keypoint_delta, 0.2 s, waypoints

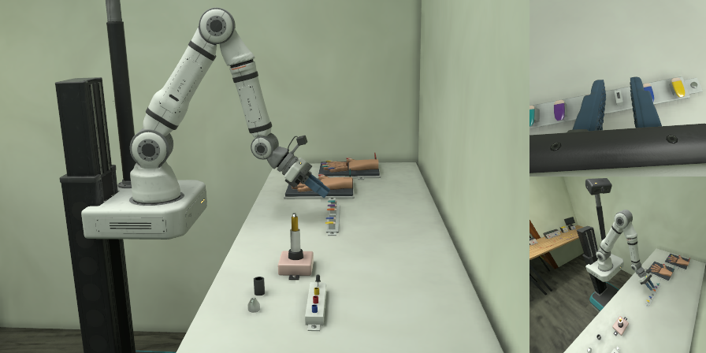R 155 488 1704, 76 61 -21, -26 0 -97, 25. Base. Camera 581, -1 25 97, 100 4 0

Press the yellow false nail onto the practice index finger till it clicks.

R498509457500498504502498504 B500500500
